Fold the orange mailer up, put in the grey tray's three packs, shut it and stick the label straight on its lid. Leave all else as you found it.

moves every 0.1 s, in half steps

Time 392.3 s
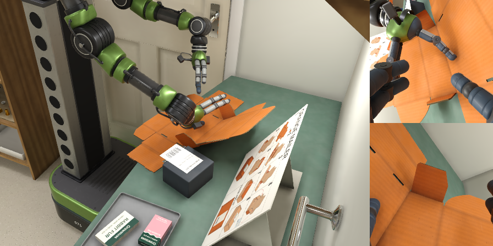C538 R530705526567531567551415488126t500427646i512574647m488574647e434632520 L518696555504543410494590543051t500533645i512465646m488466646e445641638

L430516517529470505500
L430518517530470507500t500502500
L434524515530468507500
L435532512530468507500
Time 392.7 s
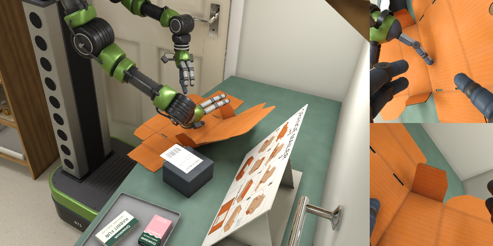C538 R530705526567530567551415488126t500427646i512574647m488574647e434632520 L506700558518559421481580556055t500536646i512465647m488465646e437639648

L437542509531468505500
L440550505532468506500
L443558502532468506500
L448560499528470506500
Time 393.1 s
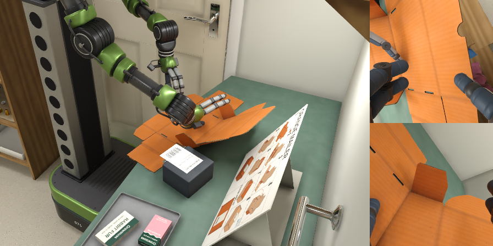C538 R530705526567531567551415488126t500427646i512574647m488574647e434632520 L495709559529573439466568565055t500536646i512465647m488465646e441639654

L464546500521480505500
L481526503511490504500
L493512504
L497506504
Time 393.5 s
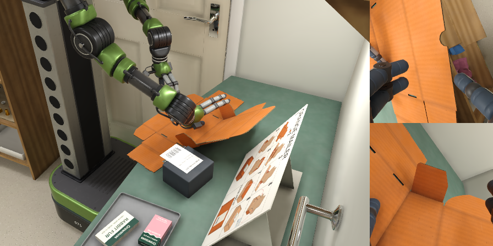C538 R530705526567531567551415488126t500427646i512574647m488574647e434632520 L492714560532578446461563567055t500536646i512465647m488465646e444639653

hold
Rt500469481
hold
hold
L503518496
